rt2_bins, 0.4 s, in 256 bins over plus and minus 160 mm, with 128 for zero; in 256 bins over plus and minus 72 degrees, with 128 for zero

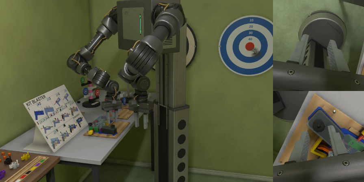R 224 -111 89, 0 1 -100, 100 -5 0, 36. L 250 250 181, 0 0 -100, 42 -91 0, 37. Base. Camera 992 1447 716, -50 -83 -25, -85 52 -3

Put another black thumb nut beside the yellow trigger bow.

0 99 68 139 128 128 123 171 128 128 128 128 128 128 168 128 128 128
